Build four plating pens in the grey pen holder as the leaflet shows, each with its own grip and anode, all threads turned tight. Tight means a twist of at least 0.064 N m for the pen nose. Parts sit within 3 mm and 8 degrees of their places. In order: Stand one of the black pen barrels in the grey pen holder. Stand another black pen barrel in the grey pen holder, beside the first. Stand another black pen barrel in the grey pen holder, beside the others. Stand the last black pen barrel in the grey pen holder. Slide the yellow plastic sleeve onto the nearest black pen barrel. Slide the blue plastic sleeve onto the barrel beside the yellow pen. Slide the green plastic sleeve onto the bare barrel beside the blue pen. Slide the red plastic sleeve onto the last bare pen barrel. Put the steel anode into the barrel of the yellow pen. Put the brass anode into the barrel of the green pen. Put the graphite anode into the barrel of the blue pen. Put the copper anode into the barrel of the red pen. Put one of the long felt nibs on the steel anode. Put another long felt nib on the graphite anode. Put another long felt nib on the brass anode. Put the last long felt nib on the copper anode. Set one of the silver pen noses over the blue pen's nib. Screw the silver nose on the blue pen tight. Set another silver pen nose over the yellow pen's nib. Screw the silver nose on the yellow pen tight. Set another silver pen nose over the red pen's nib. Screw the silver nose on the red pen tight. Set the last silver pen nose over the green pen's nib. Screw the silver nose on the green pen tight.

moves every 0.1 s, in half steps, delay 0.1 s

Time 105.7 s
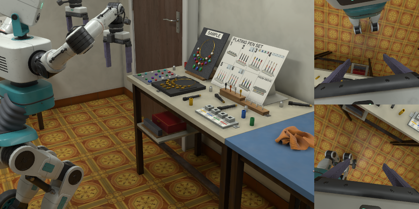C523 R452620650500600500575500434128e427571581 L392602725500600500425500566128e322548747

hold
B500500498
B500500493
B501500486
B502500479
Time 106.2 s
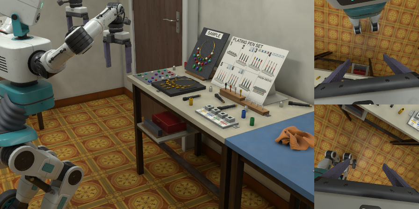C523 R452620648500600500574500433128e426571581 L393602725500600500426500567128e322548747

B502500472
R500500498 B502500465
L500500498 B502500459
B502500453
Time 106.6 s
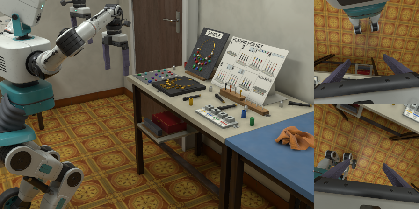C523 R451620635500600500566500425128e417571570 L401602717500600500434500575128e333548748

B503500447
B504500441
L502500500 B504500437
R500500498 B504499433
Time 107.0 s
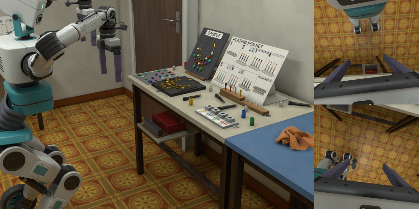C523 R446620617500600500554500416128e406571560 L409602706500600500446500584128e345548747

B504499429
B504500425
B504500422
B504500420
